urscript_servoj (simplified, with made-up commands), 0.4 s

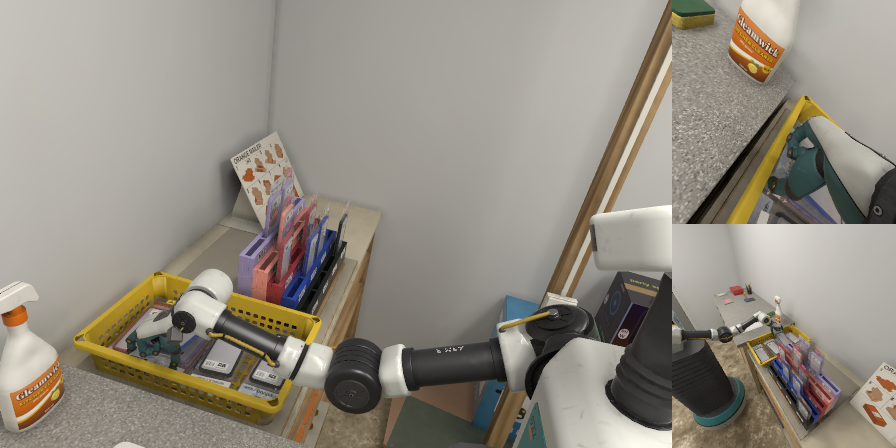R joints 59 -3 48 0 -68 -3, 722 -189 927, 0 0 -100, 100 9 0, 42, tips 15 15 125, 21 42 63, 3 103 126, -10 38 59, -21 38 54. Torso joints 341. Base. Camera 283 418 1650, 16 -88 -45, -96 -25 13
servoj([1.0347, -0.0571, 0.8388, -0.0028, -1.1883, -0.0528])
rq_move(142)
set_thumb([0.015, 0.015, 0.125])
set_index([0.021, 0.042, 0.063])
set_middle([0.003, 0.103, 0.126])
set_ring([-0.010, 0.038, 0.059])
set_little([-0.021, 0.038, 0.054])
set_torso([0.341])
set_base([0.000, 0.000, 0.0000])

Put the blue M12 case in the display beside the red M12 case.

servoj([1.0370, -0.0485, 0.8545, 0.0197, -1.1988, -0.0538])
rq_move(184)
set_thumb([0.014, 0.026, 0.124])
set_index([0.021, 0.042, 0.064])
set_middle([0.004, 0.094, 0.127])
set_little([-0.021, 0.037, 0.054])
set_base([0.000, 0.000, 0.0002])
